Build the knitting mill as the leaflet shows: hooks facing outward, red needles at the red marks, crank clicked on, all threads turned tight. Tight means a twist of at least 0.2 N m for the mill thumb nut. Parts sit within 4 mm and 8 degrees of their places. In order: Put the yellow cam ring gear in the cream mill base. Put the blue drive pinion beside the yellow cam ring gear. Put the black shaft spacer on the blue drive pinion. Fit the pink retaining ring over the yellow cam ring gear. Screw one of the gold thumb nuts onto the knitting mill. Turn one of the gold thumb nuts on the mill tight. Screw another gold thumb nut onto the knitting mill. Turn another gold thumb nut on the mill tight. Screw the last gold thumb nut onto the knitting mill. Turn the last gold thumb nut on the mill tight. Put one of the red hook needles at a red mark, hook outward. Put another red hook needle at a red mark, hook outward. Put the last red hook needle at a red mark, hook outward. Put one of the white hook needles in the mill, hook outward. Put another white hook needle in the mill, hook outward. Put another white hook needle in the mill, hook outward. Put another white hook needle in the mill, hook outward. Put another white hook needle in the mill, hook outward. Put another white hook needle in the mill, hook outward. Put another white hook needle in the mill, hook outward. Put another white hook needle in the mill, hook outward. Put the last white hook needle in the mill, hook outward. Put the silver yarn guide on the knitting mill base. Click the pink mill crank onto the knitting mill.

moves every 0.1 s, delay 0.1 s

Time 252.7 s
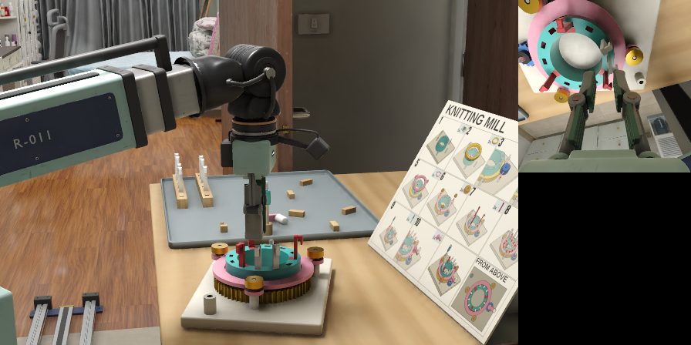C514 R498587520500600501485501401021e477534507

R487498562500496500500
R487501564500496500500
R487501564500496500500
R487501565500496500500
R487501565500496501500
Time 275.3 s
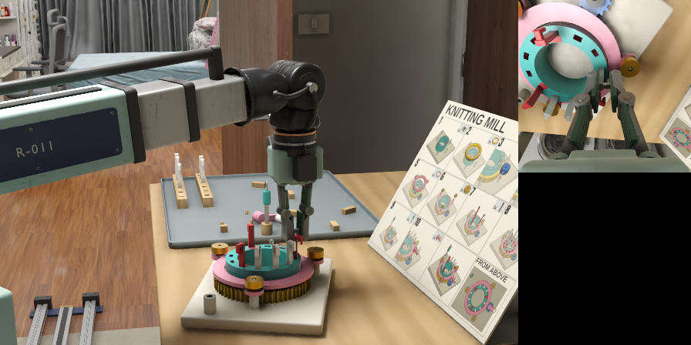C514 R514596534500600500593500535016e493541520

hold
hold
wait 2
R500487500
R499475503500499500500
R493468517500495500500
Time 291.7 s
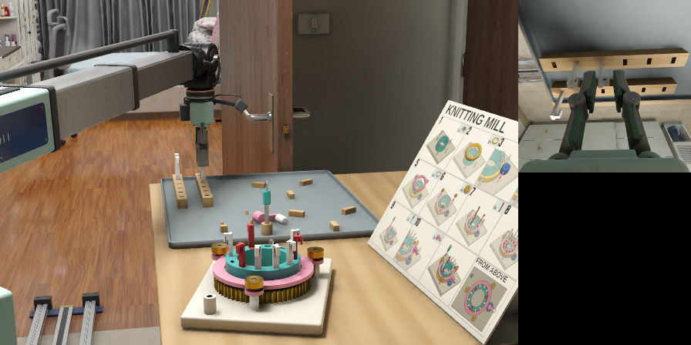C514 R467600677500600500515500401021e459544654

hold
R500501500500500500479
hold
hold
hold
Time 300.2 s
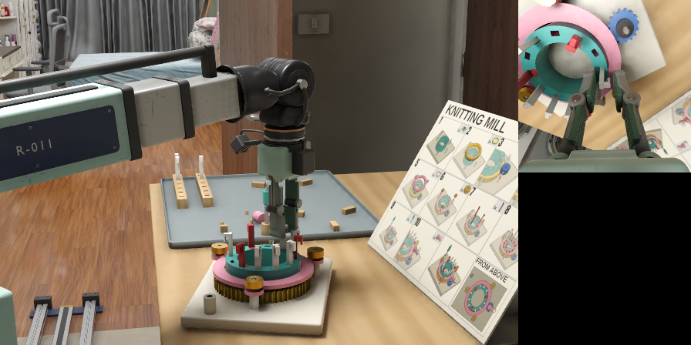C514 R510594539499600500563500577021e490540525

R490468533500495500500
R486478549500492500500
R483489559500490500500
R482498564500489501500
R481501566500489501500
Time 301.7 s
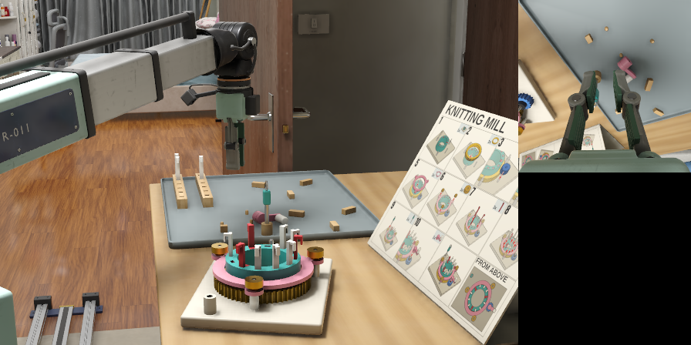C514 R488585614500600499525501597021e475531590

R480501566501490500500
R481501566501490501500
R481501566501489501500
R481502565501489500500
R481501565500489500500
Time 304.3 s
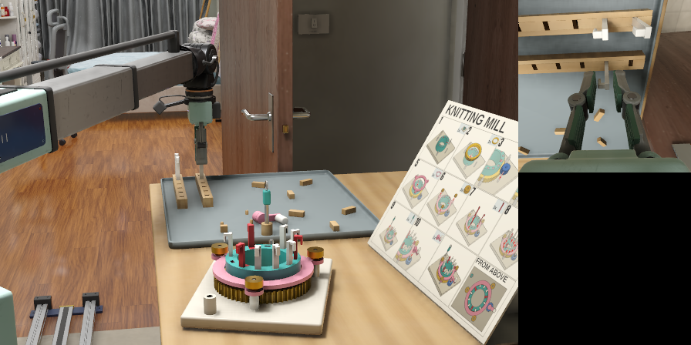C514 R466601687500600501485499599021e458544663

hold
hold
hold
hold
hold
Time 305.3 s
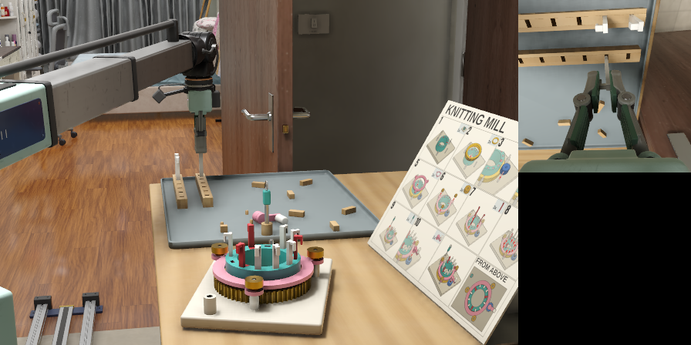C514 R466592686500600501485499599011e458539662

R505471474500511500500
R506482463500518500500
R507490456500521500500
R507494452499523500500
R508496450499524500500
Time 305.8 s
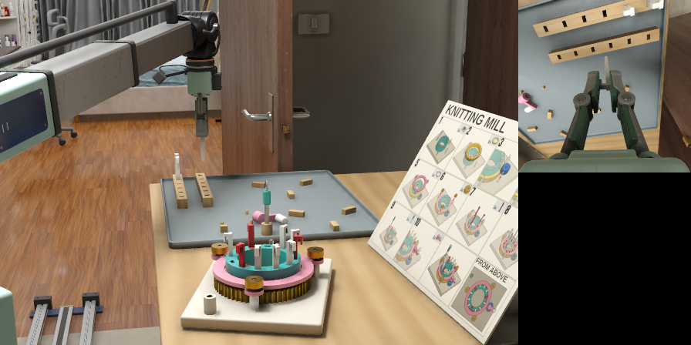C514 R468582673500600501506499600011e460528651

R508497449499524500500
R508498449500524500500
R508498449500524500500
R509498448500524500500
R508497449500524500500
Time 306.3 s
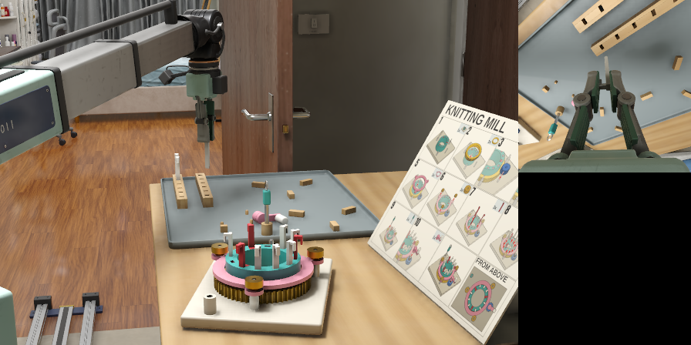C514 R472581651500600501541499591011e462527630

R508497449500524500500
R508497449499523500500
R508497449499523500500
R509497449499524500500
R509498448500524500500
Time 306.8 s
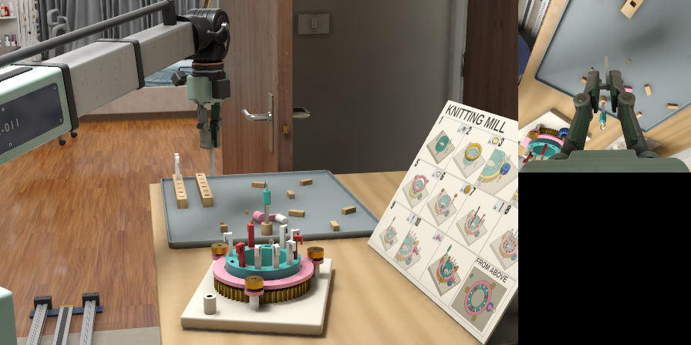C514 R476579628500600500571500571011e464526608

R508498448500524500500
R508498448500523500500
R508497449500523500500
R509497449500524500500
R508497449499524499500
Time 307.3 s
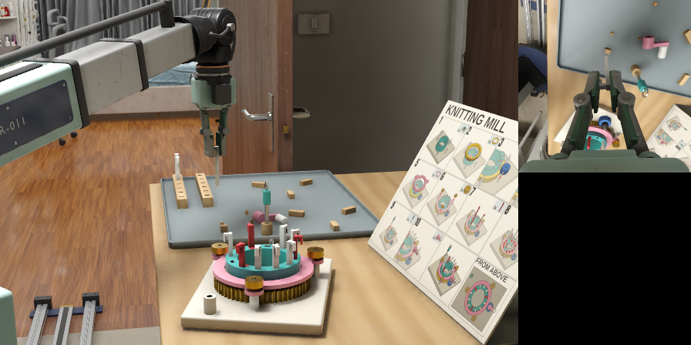C514 R479578606500600501591500541011e467526586

R508497449499524499500
R508498449499524500500
R509498449500524500500
R509498449500523500500
R508497449500523500500
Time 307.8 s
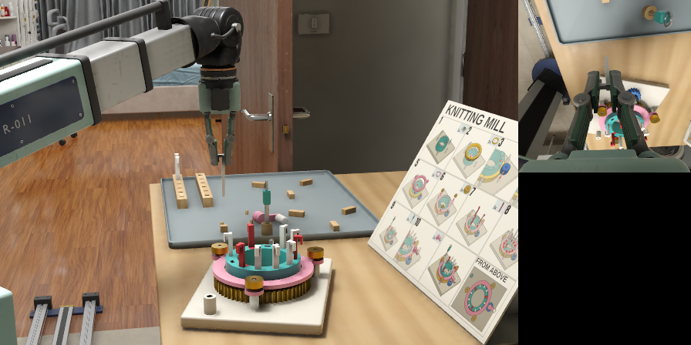C514 R483577584501600500600499506011e468525566

R508497449500524500500
R508497449500524500500
R508498448499524500500
R508498448499524500500
R508498449499523500500
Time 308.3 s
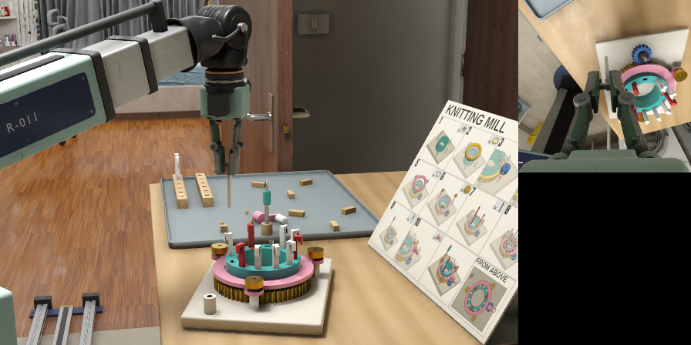C514 R487576561501600500596500470011e470525545

R508498451500523499500
R507501455500523499500
R506506461500521500500
R505515471499515500500
R503522481
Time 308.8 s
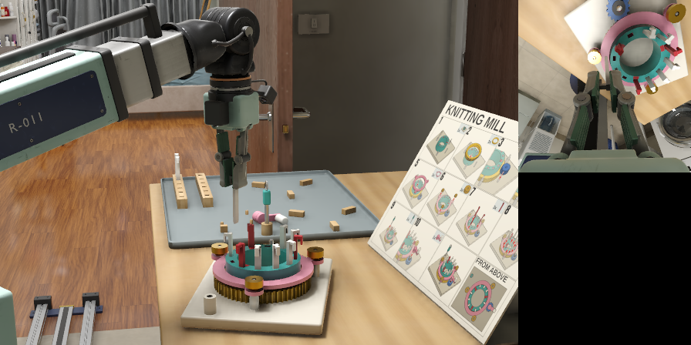C514 R490577541501600500580500440011e471525526

R502518490
hold
R500503498
hold
hold
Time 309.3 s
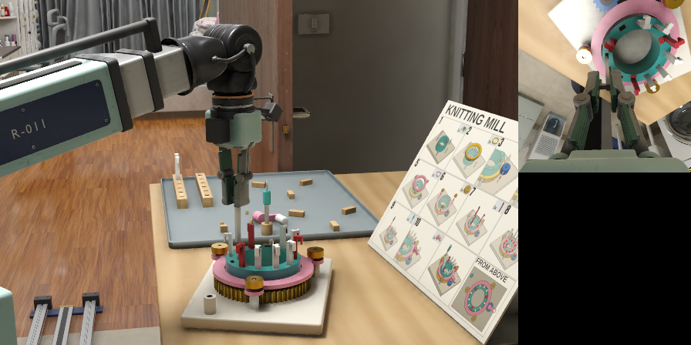C514 R491582538501600499578499437011e472530522

hold
R500501500
R500503500
R500506499
R500507499
R500507499
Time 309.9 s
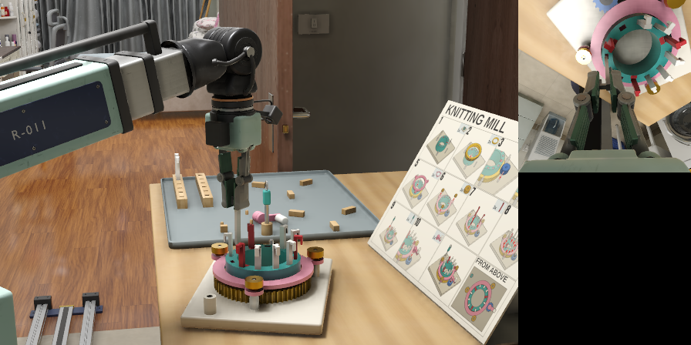C514 R491584537501600499578499437011e471531522

R500507499
R500507499
R500507500
R500506500
R500506500
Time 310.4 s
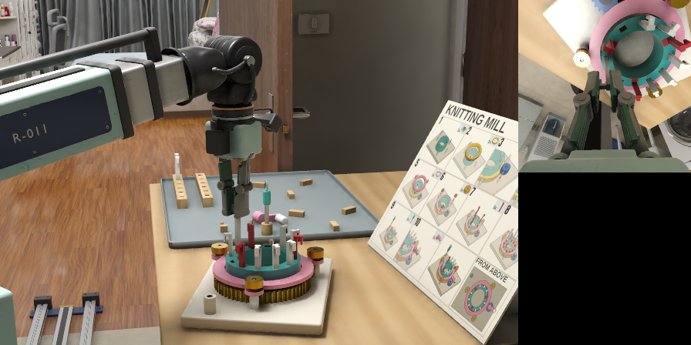C514 R491587537501600499578499437011e471534522

R500507500
R500507500
R500507500
R500507500
R500507500
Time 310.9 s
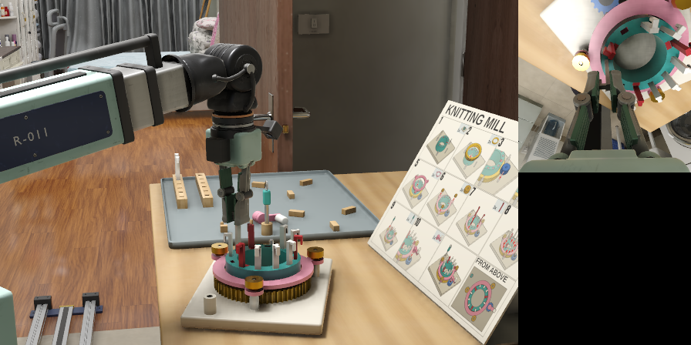C514 R491590537501600499578499437011e471536522

R500507500
R500506500
R500506500
R500507500
R500507500
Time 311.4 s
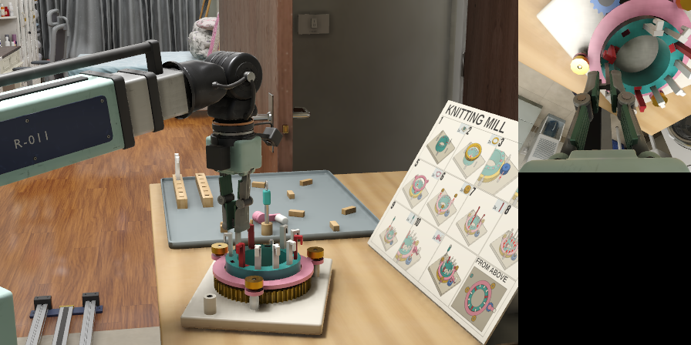C514 R491592537501600499578499437011e471538522

R500507500
R500507500
R500506500500500500510
R500504500500500500509
hold
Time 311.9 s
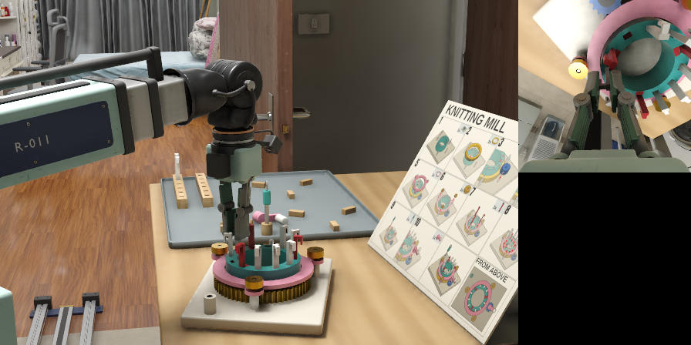C514 R491595537501600499578499437011e471541522

hold
hold
hold
hold
hold
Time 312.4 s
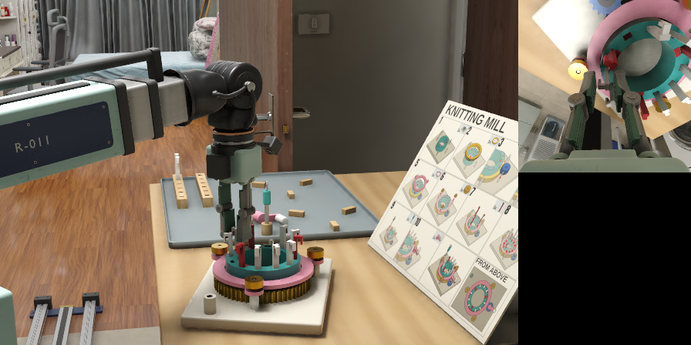C514 R491596537501600499578499437021e471541522

hold
R500488500
R500476503
R496468516500502500500
R491470533500504500500
R487480550500507500500
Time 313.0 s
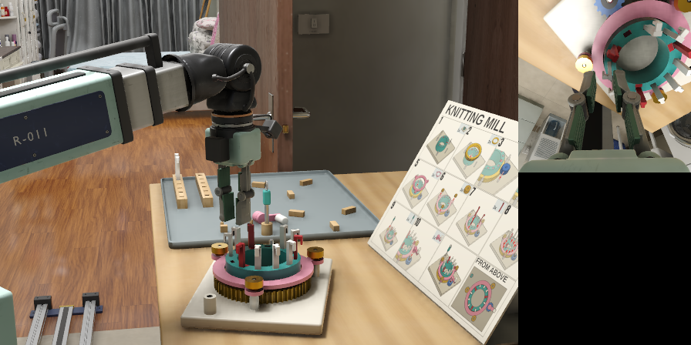C514 R490588540501600499577499436021e471536523

R485491559500509500500
R484498564500509500500
R483501565501509500500
R483501566501509500500
R483502565501510501500
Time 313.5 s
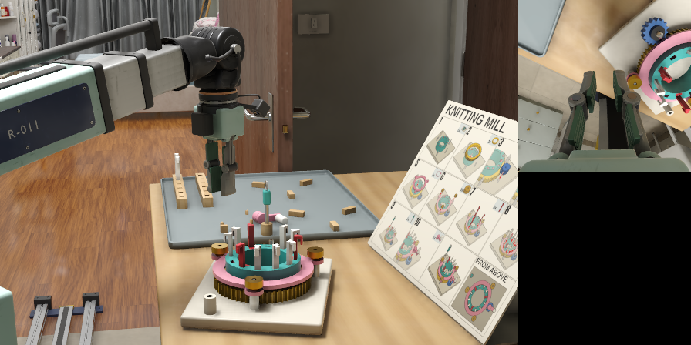C514 R483584566501600499568498427021e467532545

R484502566501510501500
R483502566501510500500
R483501565501509500500
R483501565500509500500
R483501565500509501500
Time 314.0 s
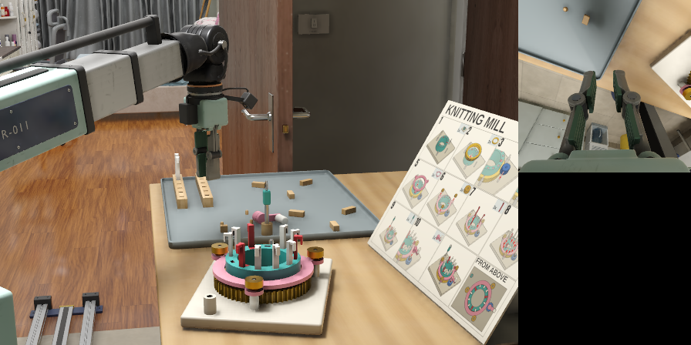C514 R476585595501600499557499418021e463532571

R483502566501509501500
R483502565501510500500
R483502565501510500500
R484502565500509500500
R483502566500509500500
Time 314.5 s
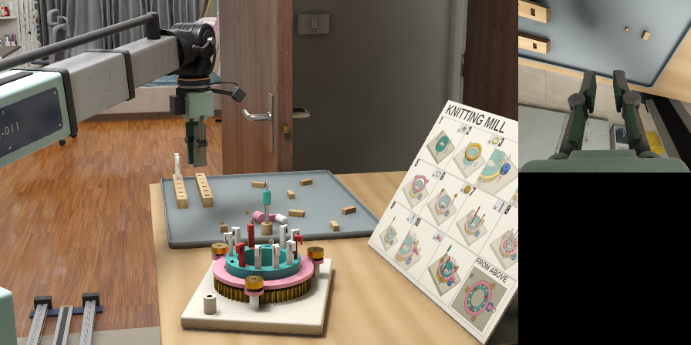C514 R468586623501600499544499410021e458532598

R483502566501509500500
R483501565501510500500
R483501565501509501500
R484501565501509501500
R483501566500509500500
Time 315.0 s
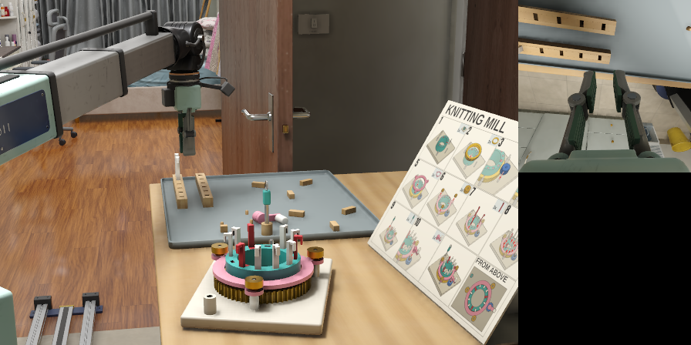C514 R461587652500600499531499405021e453532626

R483502565500510500500
R483505564500510500500
R485510560501510500500
R488517545
R493522528
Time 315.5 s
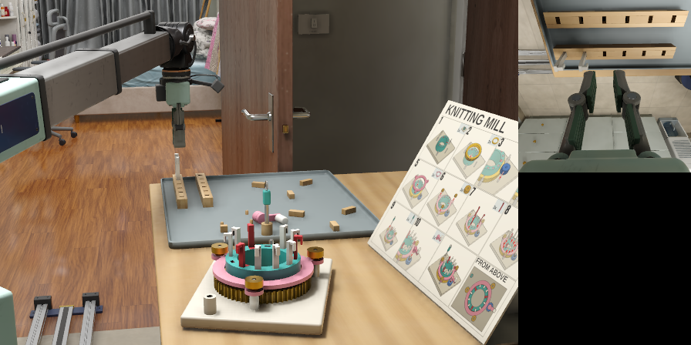C514 R454589679500600499517499401021e447533653

R497518512
hold
hold
hold
hold
R500507501
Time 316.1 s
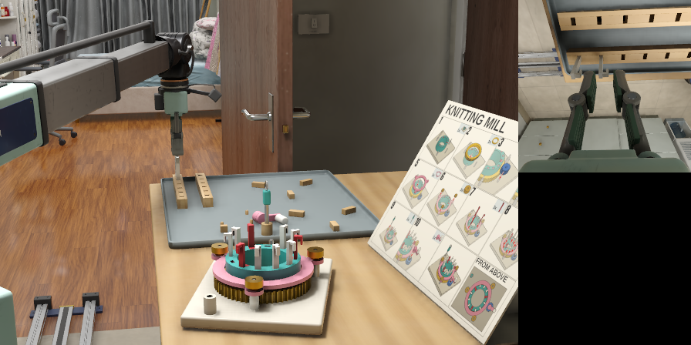C514 R453594684500600500516500401021e446539660

R500513501
R500516500
R500515500
R500510499
R500507500
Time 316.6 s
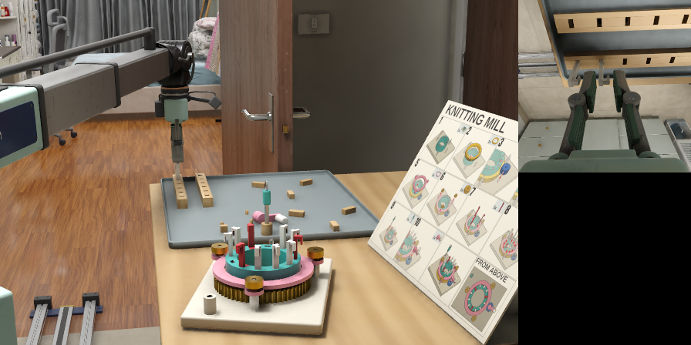C514 R453599684500600500516500401021e446543660

hold
hold
R500501500500501500479
hold
hold
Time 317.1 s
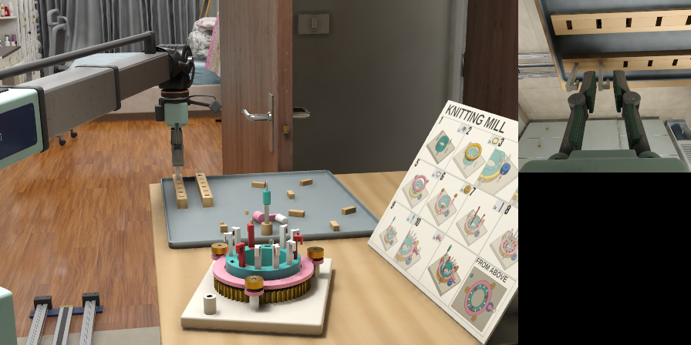C514 R453601684500600500516500401019e446545660

hold
hold
hold
R500488500
R500476499
R500462498
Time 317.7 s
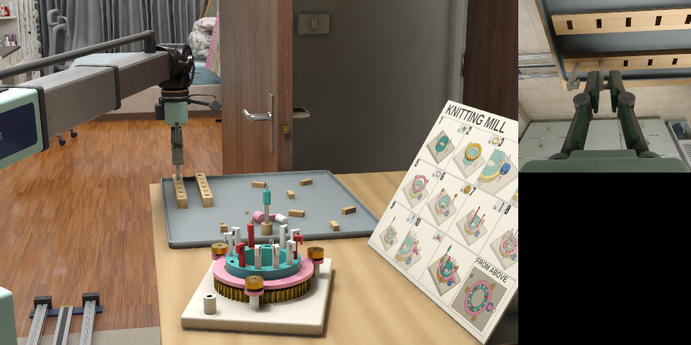C514 R453599684500600500515500401011e446544660

R501457495500499500500
R505462488500494500500
R508471479500488500500
R511482470500482500500
R512490465500479501500
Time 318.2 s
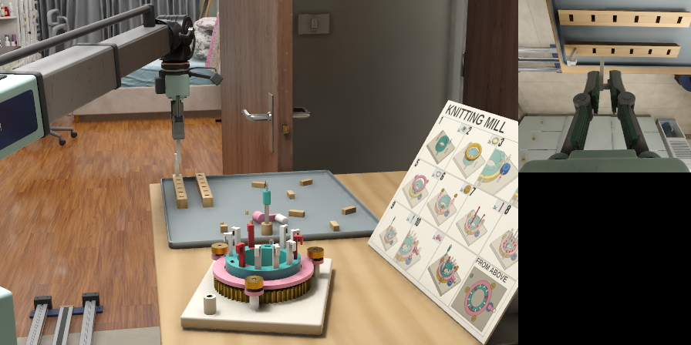C514 R454584679500600500524500403011e447530656

R514495462500477501500
R514497460499476500500
R514497459499476500500
R515497458500477500500
R515498458500477500500
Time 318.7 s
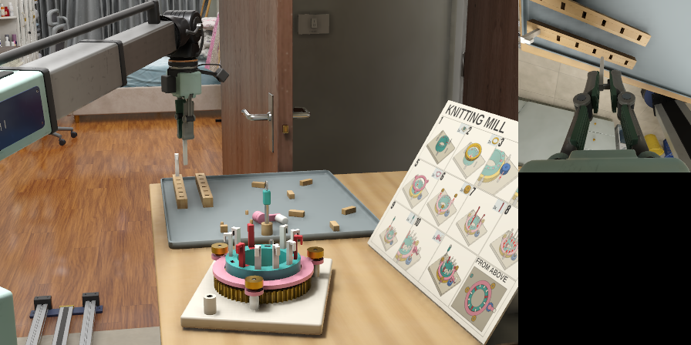C514 R460581662500600500556500417011e452528641

R515498458500476500500
R515498459500476500500
R515498459500476500500
R514498459500476500500
R514497458500477500500
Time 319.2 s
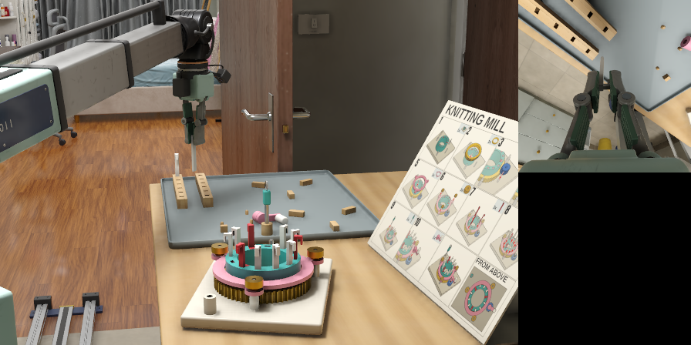C514 R467580644500600500581501442011e457527623

R514497458499477500500
R515497458499476500500
R515498459500476500500
R515498459500476500500
R515498458500477500500
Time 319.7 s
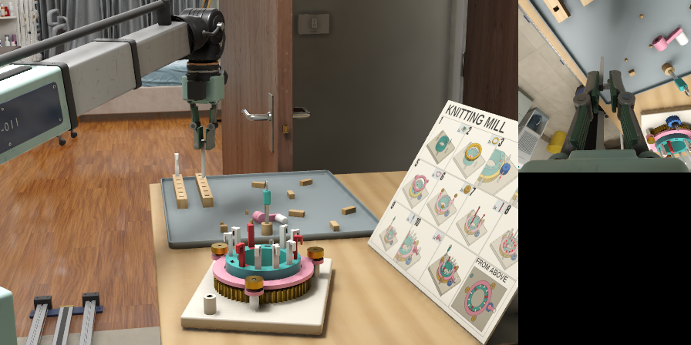C514 R473579626499600500597501474011e462526605

R514498458500476500500
R514498458500476500500
R514497459500476500500
R515497459500477500500
R515497459500477500500
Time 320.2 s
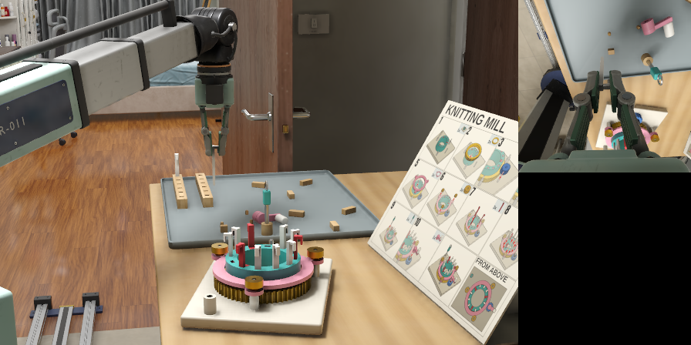C514 R480578608499600500599501510011e467526588

R515498458500476500500
R515498458500476500500
R515498458500476500500
R514498459500476500500
R514498459500476500500
